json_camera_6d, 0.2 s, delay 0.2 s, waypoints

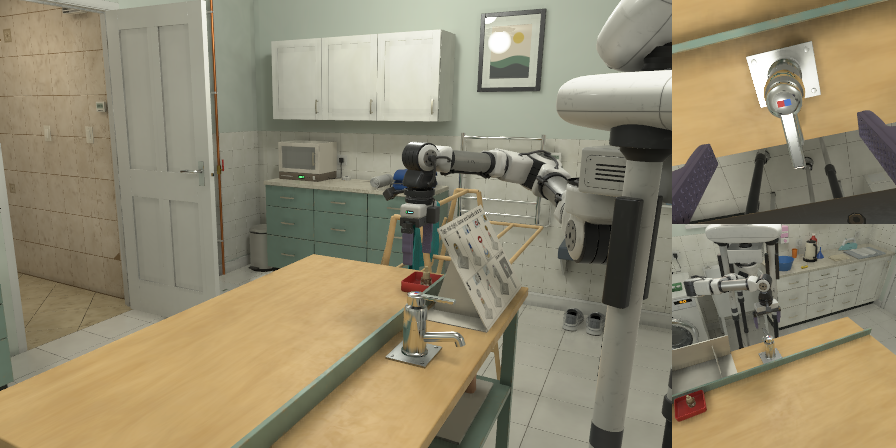R 189 69 1261, 0 98 20, 49 -18 85, 110. Base. Camera 1407, 0 -98 -21
{"arm": {"position": [0.189, 0.069, 1.261], "rotation": [-0.870, -0.099, 0.484, 0.494, -0.177, 0.852], "gripper": 0.110}, "base": [0.000, 0.000, 0.000]}

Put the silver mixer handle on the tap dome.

{"done": true}
